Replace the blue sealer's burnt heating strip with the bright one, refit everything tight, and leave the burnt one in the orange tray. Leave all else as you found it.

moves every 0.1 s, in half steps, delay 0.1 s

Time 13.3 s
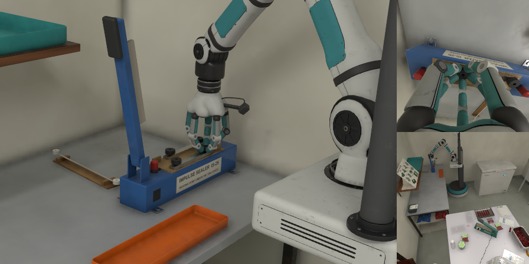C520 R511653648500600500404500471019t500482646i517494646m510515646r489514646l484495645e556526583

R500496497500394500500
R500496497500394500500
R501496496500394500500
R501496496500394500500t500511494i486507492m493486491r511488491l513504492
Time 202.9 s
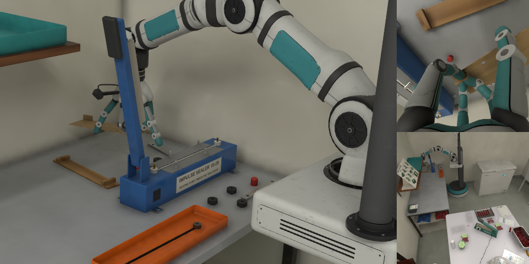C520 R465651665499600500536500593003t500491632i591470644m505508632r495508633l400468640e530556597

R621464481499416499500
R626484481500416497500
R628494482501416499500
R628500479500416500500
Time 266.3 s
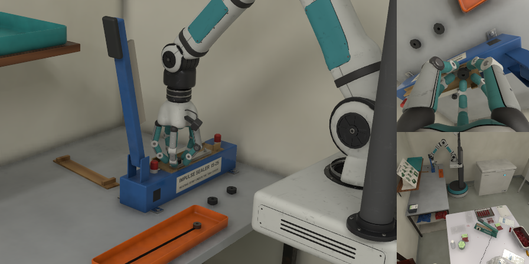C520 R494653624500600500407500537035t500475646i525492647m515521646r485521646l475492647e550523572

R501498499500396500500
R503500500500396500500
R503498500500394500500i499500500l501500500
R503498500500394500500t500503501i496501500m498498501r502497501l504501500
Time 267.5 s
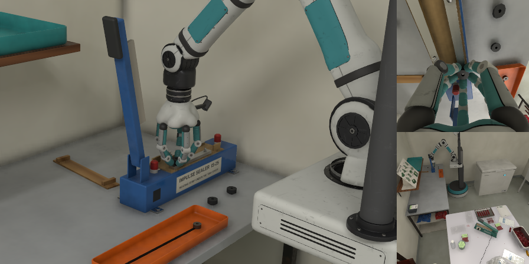C520 R493653624500600500474500403021t500481647i517494646m510515647r490516647l483495647e550523572

R503498500500606500500t500510494i489505493m493489493r507488492l512503493
R503496500500606500500t500511494i488506493m492488492r507486492l513503493
R503496500500606500500
R503496500500606500500l513502493
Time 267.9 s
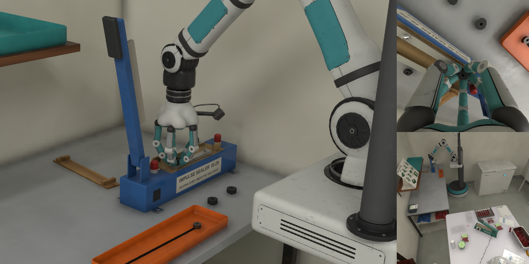C520 R493653624501600500414500450020t500482646i517494646m510515646r490515646l483495646e550523572

R503496500501606501500
R503496500501606501500
R503496500500606500500
R503496500499606501500
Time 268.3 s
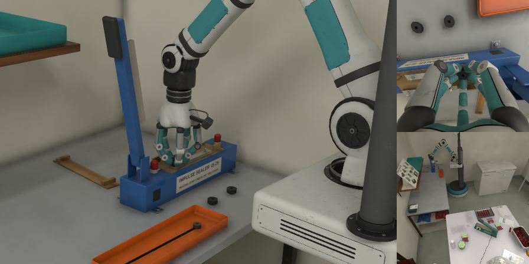C520 R493653624500600501403500525020t500482646i517494646m510515646r490515646l483495646e550523572

R503496500499604501500
R503496500500604500500t500507497i493504496m496492496r504491495l508502496
R503496500500606500500t500501499i499501499m499499499r501498499l501500499
R503496500500600500500t500499500i501500500m500501500r500501500l499500500
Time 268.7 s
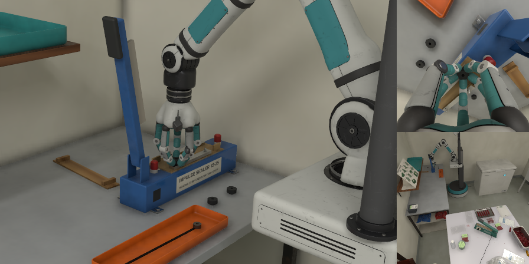C520 R493653624500600500448500586020t500482646i517494646m510515646r490515646l483495646e550523572

R503496500500562500500m500501500r500501500
R501498501500522500500t500499500r499500500l499500500
Ri501500500m500501500r499500500l499499500
R503498500t500496499i504499499m502503499r497503499l496498499
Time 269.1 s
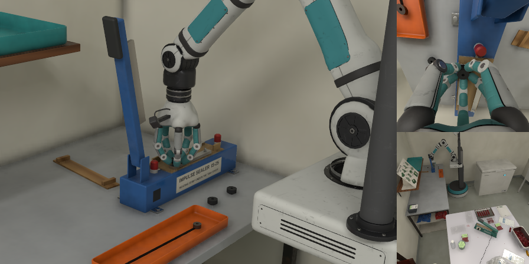C520 R493653624501600500493500600024t500480647i519493646m511516647r490517647l482495646e550523572

R503498500t500494500i507498500m504504500r496504500l495498500
R503498500500470500500t500495500i506499500r496504500
R503498500500428500500i503499501l497499501
R503498500500402500500l498499501
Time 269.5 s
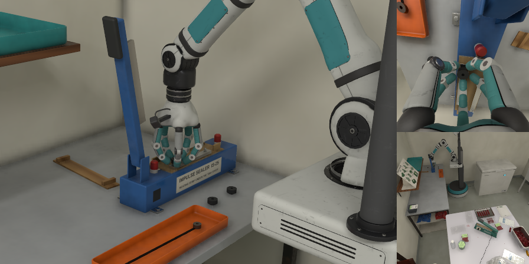C520 R493653624501600500485500599033t500474647i524492646m514520646r486520647l477493646e550523572

R503498500500394500500m501501500
R503498500500394500500
R501498499499394501500
R501498499500394500500
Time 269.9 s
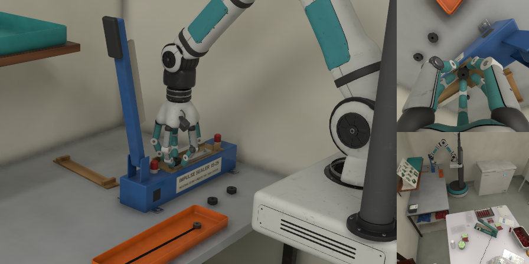C520 R494653624501600500422500562036t500474647i525492647m515521646r485521647l476492647e550523572

R501500501500394500500
R501500501500396500500
R503498500500396500500
R503498500500394500500
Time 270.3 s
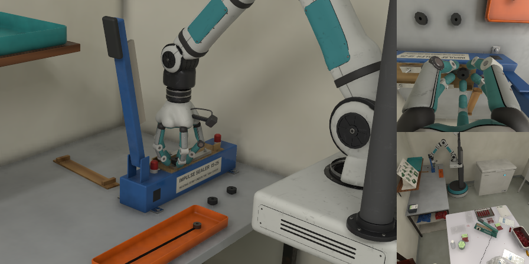C520 R493653624500600500401500489036t500474647i525492647m515521646r485521647l476492647e550523573

R503498500500394500500
R503498500500394500500
R503498500500394500500t500501500i499501500m499499500r501498500l502501500
R503498500500394500500t500505500i496502500m497496500r503495500l505502500
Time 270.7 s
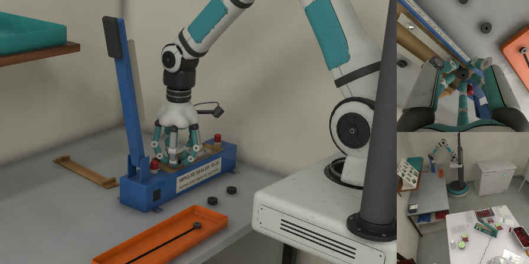C520 R493653624500600500437500422036t500474647i525492647m515521646r485521647l476492647e550523572

R503498500500396500500t500508500i492503500m495493500
R503498500500396500500t500505500i495502500m497496500r503495500l505502500
R503498500499394501500t500505500i495502500m497496500r504495500l506502500
R503498500499426501500t500501499i498501499m499498499r502498499l502501499
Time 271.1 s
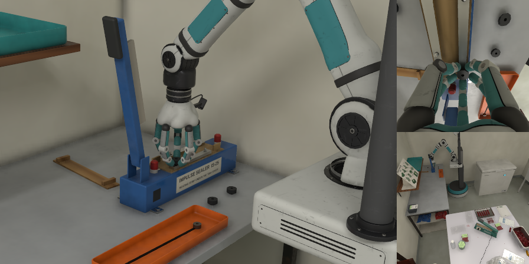C520 R494653624501600500510500400024t500480647i519494647m512516647r487517647l480494647e550523572

R503498500501506501500t500505497i493502496m496493496r504494496l507502496
R503498500501574501500t500509495i488503493m493488492r508490492l512505492
R503498500500602500500t500511494i487504492m491487491r509488491l514505491
R503498500500606500500t500510495i488505493m491488492r507489492l513505492
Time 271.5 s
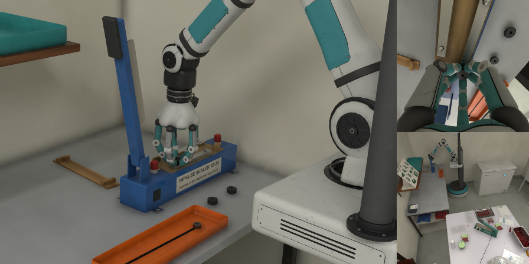C520 R493653624500600500515500401021t500481646i517494646m511515646r490515646l482494646e550523572

R503496500500606500500l513504493
R503496500500606500500r506488493
R503496500500606500500
R501496501500606500500
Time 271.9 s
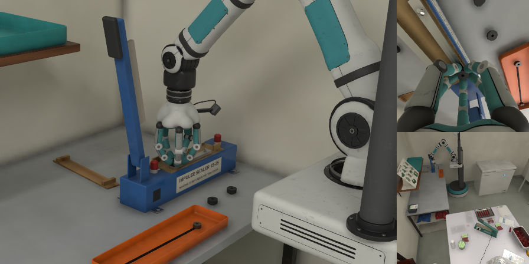C520 R493654624500600500441500419020t500482646i516494645m511515646r490515646l483495646e550523572

R501496501499606501500
R503496500499606501500
R503496500500606500500
R501496501500606500500
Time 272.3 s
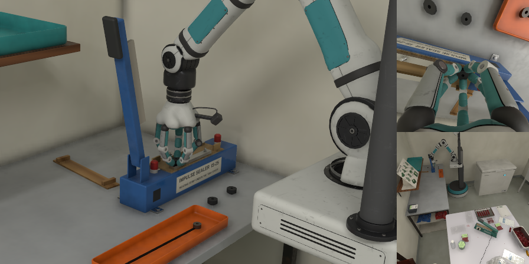C520 R493654624500600500401500484020t500482646i516495645m511515646r490515646l483494646e550523573

R501496501500606500500
R503496500500606500500t500505498i494503497m495494497r503494497l506502497
R503496500500606500500t500501500i499500500m499500500r500501500l500501500
R503496500500606500500t500499500i501500500m500501500l499500500
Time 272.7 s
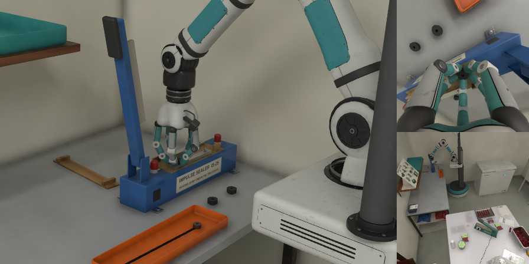C520 R493654624500600500419501558020t500482646i516495646m511515646r490515646l483494646e550523573

R503496500500606500500r499500500
R501498501501596501500t500499499i501500499m500500499r499500499l500499499
R503498500501526501500m501501499l499499499
R503498500500446500500t500495500i504499500m503504500r497503500l495498500
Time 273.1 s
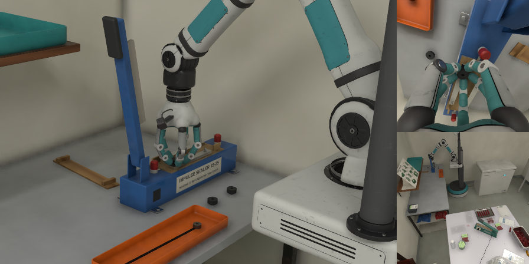C520 R493653624500600500481500598024t500480646i519493646m511516646r489517646l481494646e550523572

R503498500500404500500i506499500r497504500l494498500
R503500500500396500500t500496501m503504501r497503501l495498501
R503498500500394500500i503499501r498502501
R503498500500394500500
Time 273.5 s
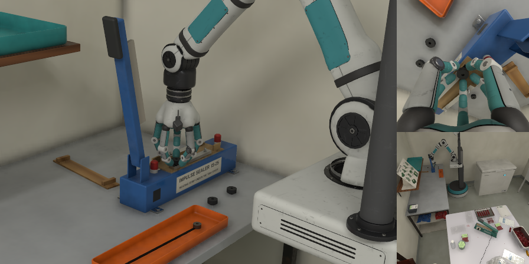C520 R493653624500600500433500574032t500475646i523493646m514520646r486520646l476492646e550523572

R503498500500394500500t500499500
R503500500500394500500
R503498500500394500500
R503498500500396500500
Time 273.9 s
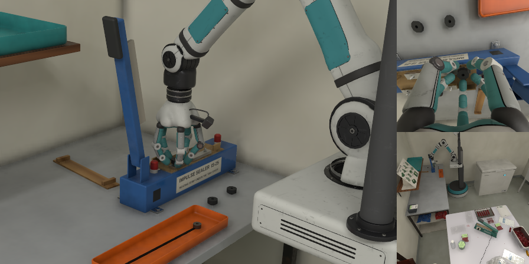C520 R493653624500600500400500504035t500474647i525492647m515521646r485521647l475492646e550523572

R503498500500396500500
R503498500500394500500
R503498500500394500500
R500498500501394501500
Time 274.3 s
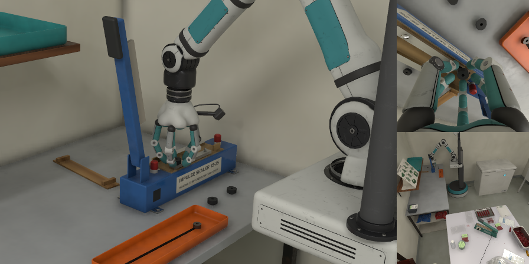C520 R494653624500600500426500433035t500474647i525492647m515521646r485521647l475492646e550523573

R500498500501394501500
R503498500500396500500t500501500i499500500m500499500r501499500l501500500
R503498500500396500500t500504500i495502500m498497500r503496500l504501500
R503498500500394500500t500508500m495494500l507503500
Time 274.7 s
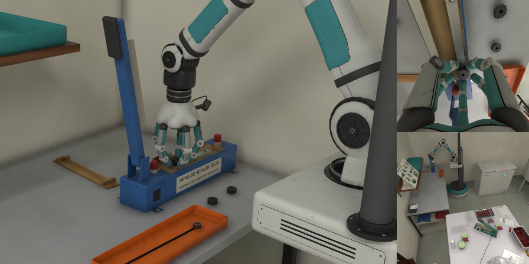C520 R493653624500600500494500400035t500474647i524492647m515521646r485521647l475492646e550523572

R503498500500418500500t500505500i495502500m497496500r503495500
R503498500500460500500t500505500i495502500m497496500r503495500l505502500
Rt500501500i495502500m497496500r503496500l505501500
Rt500504498i495501497m497496497r503496497l504501497
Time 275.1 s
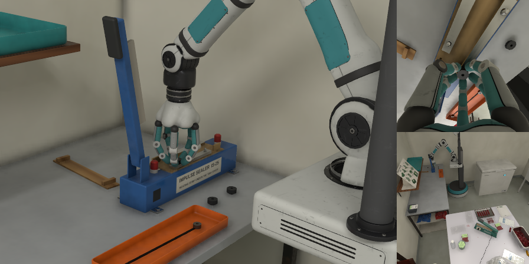C520 R493653624500600500549500413024t500480647i519494647m512516647r488516647l481494647e550523572

R503500500500500500500t500507496i492502494m495492494r506492494l509503494
R503500500500522500500t500508496i491503494m494491494l510504494
R503498500500564500500m495492495
R503496500501596501500i492503496r505492495
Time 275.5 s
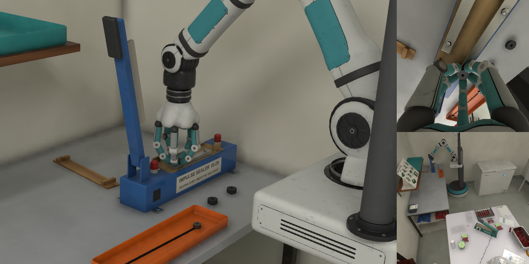C520 R493653624500600500544500410021t500481646i517494646m511515646r490515646l483495646e550523573

R503496500501606501500t500508496m494492495r505490494
R503498500500606500500t500509495i490504494m492490494r506489493l512503494
R503498500500604500500t500510494i488505493m491489492r507487492l513503492
R503496500500604500500m491489493
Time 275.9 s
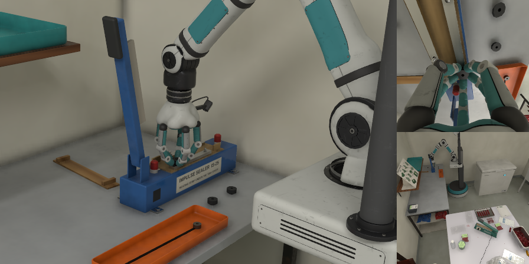C520 R493654624500600500472500404020t500482646i517494646m511514646r490515646l483495646e550523572

R503496500499606501500t500510495l513503493
R503496500499606501500i489505494m492489493
R503496500500606500500
R503496500500606500500
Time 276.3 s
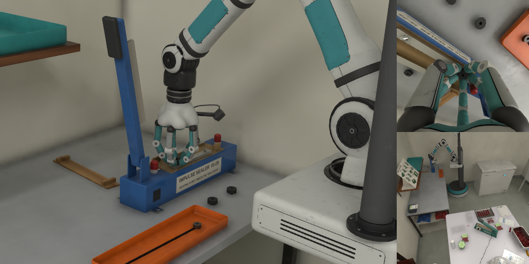C520 R493654624500600500413500451020t500482646i517494645m511515646r490515646l483495646e550523572

R503496500500606500500
R503496500500606500500
R503496500500606500500
R503496500500606500500r506487493
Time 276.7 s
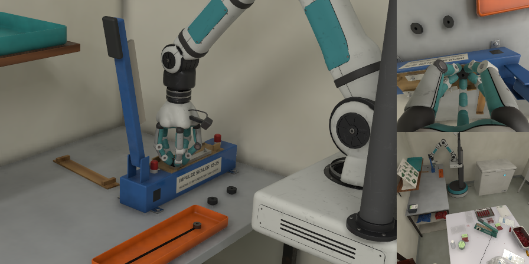C520 R493654624500600500404500527020t500482646i517494646m511514646r490515646l483495646e550523572

R503496500499606501500
R503496500499606501500t500509496i492505495m493491494r504488494l511502494
R503496500500606500500t500507497i494505497m494493496r502490495l509500496
R503496500500596500500
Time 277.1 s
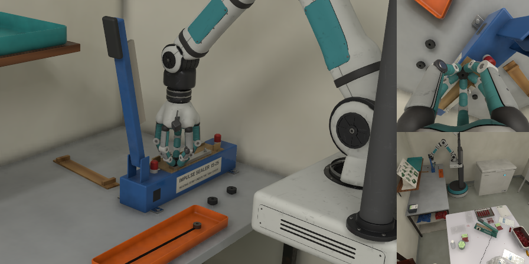C520 R493654624500600500451500587020t500482646i517494646m511514646r490515646l483495646e550523573

R503496500500558500500t500507496i494506496m493494495
Rt500508496i492507495m491493494r503488494l511500495
R503496500500504500500t500509495i491508494m490492493r503486493l512500494
Rt500510495i490509494m489491493r504485492l514500493
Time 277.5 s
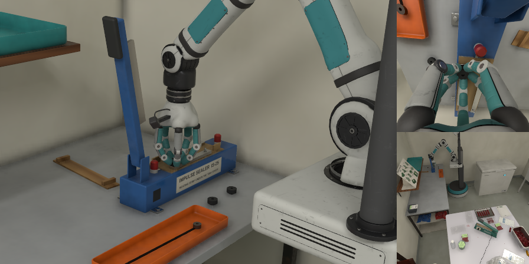C520 R493654624500600500493500600020t500482646i517493646m512513646r490516646l483496646e550523573

Rl514499493
Rt500507496i493506495m492494495r504490494l510499495
Rt500502499i498502499m498498499r501497499l503500499
Rt500499500i501500500m501500500r499500500l499500500
Rm500501500r499500500
Rt500499500i501500500m500501500r499500500l499499500
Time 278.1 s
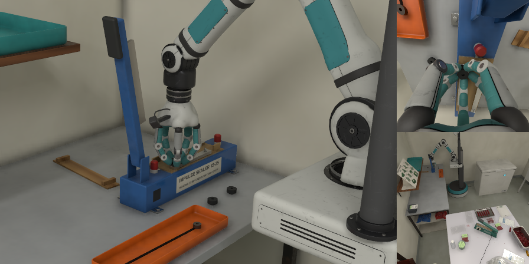C520 R493653624500600500494500600023t500481646i518492646m513514646r490517647l482496646e550523573

Rr499500500
Rt500497499i503500499m501503499r497502499l497499499
Rt500495500i505499500m502505500r495504500l495498500
Rt500495500i505500500m502505500l495497500
Ri504500501l496498501
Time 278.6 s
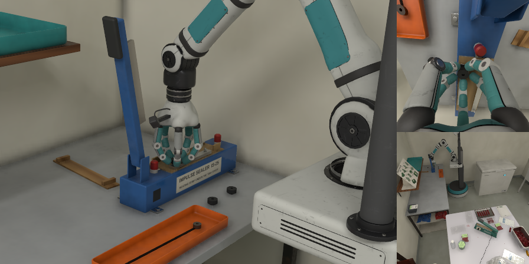C520 R494653624500600500494500600030t500476646i521492646m514518646r487520646l478494646e550523573

Rr499501500
Rm500501500
R504494498500496500500l499499500
R511470496500484500500
R522452490501466501500
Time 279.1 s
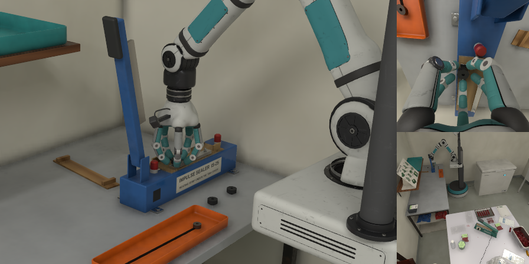C520 R494653624501600500493500600035t500475646i524492647m515520646r485521646l476493646e550523572

R545462479501436501500
R563484471500412500500
R569502467499402499500
R568510469499400499500
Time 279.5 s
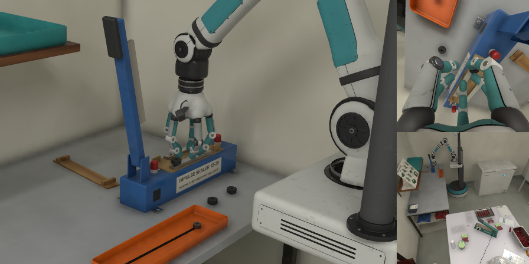C520 R502646620500600500451500587035t500475646i524492647m515520646r485521646l475492646e558518566

R561528474500400500500
R548546479500398500500
R535562485501398499500
R521570492501396499500
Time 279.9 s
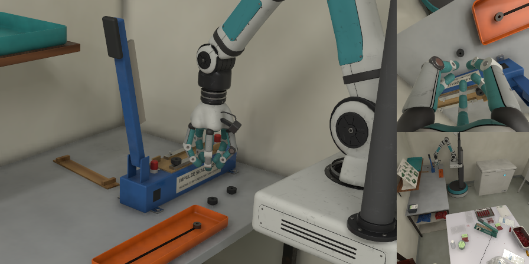C520 R514652614500600500405500531035t500474646i524492647m515520646r485521646l475492646e563516564

R511558494500418500500
R505528497500460500500
R503504500500490500500
hold
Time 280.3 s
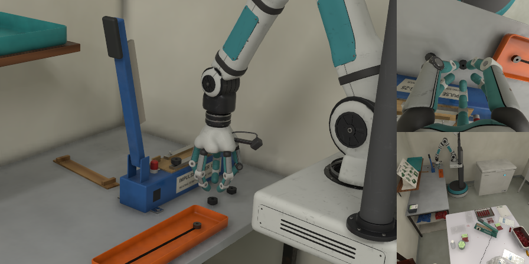C520 R517664613500600500403500476035t500474646i524492647m515520646r485521646l475492646e558519569

hold
R500522500
R499544499t500501500i498501500m499500500r500499500l501500500
R499548499t500504500i495502500m497497500r502496500l504501500
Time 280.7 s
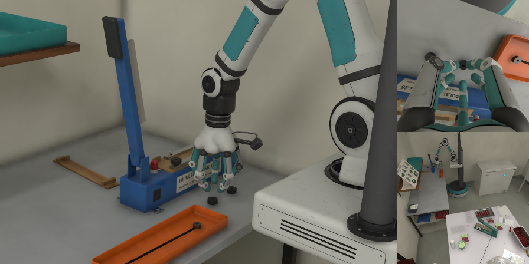C520 R517665613500600500403500476035t500474646i524492647m515520646r485521646l475492646e557519570

R501540499t500508500i492503500m495494500r505493500l507503500
R503522500t500509500i495502500m494492500r506492500l510503500
R503506500t500504500i495502500m498496500r503496500l504502500
Rt500499500i496501500m501500500r500500499l505502500
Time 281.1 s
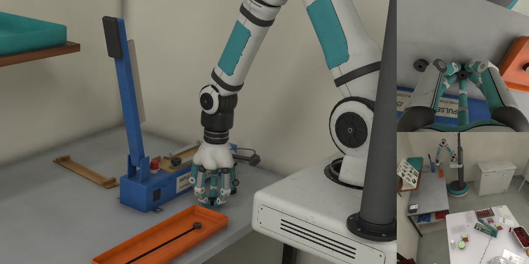C520 R516674612500600500403500476023t500481647i518494647m511516647r488516647l481494647e552524575

Rt500505497i492502496m495493496r505493496l507502496
Rt500512494i485505491m490487491r510486491l515505491
R501494501500496500500t500516491i479507486m486482486r513481487l520506486
R501470501500482500500t500515492l519507487
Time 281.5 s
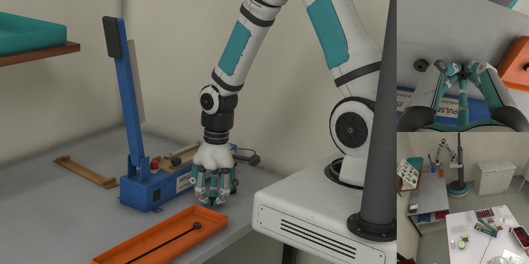C520 R516674612500600500403500476021t500482646i516495647m511515647r489515646l483494647e552524575

R499442501500462500500i480506487m487483487l518507488
R491422510500436500500m488483488
R480416520500416500500l518508489
R467424535500406500500
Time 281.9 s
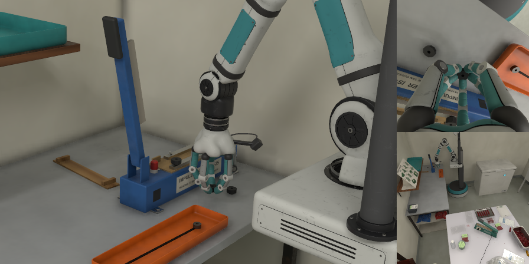C520 R515664613500600500413500450019t500483646i516496646m510515646r489514646l484494646e557519569

R457436545500404500500
R448450553500404500500
R443462559500404500500i480505488l518509488
R437474562500404500500
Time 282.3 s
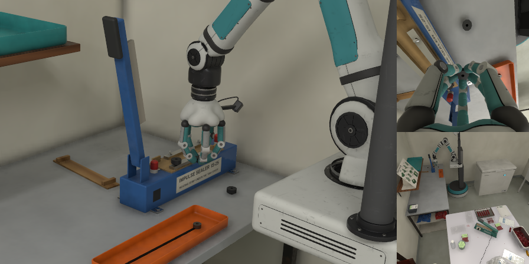C520 R506649622500600500466500406019t500483646i516496646m510515646r489514646l483494646e559518568

R439484563499406501500
R443490559499412501500
R451494550501424501500
R472496529501454501500
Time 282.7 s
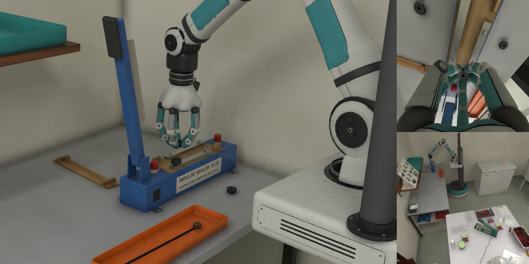C520 R493646636500600499533499406019t500483646i516495646m510515646r489514646l483494646e551525576

R492498509
Ri480504488r513483488l518510488
hold
hold
